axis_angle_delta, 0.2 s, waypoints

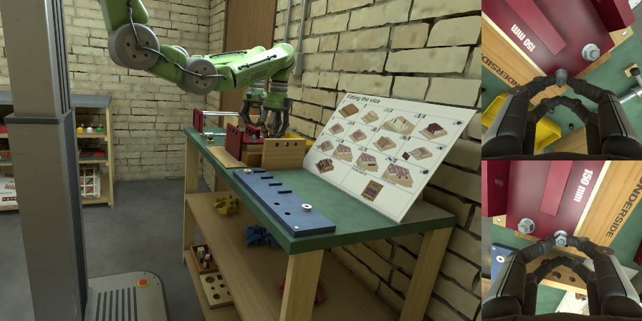R 567 -100 952, -1 0 -100, 93 36 -1, 11, tips 18 -14 147, 18 13 146, -18 5 143, -18 -6 143. L 572 91 952, 0 0 -100, -73 68 0, 11, tips 18 13 145, 18 -14 146, -18 -6 143, -18 4 143. Base. Camera 93 -975 1153, 37 88 -29, 93 -36 8

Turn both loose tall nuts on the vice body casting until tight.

right position: -0.9 -0.1 0.1; rotation: 0.00 0.00 -1.00 27.5; gripper: 0.0; thumb: 0.1 1.9 -0.8; index: 0.0 -2.2 -1.1; middle: 0.0 -1.5 -0.8; ring: 0.0 1.5 -0.8
left position: 0.4 -0.8 0.0; rotation: 0.00 0.00 -1.00 27.5; gripper: 0.0; thumb: 0.0 -2.0 -1.0; index: 0.0 3.2 -1.8; middle: 0.0 2.1 -1.3; ring: 0.0 -2.2 -1.2
base: 0.0 0.0 0.0
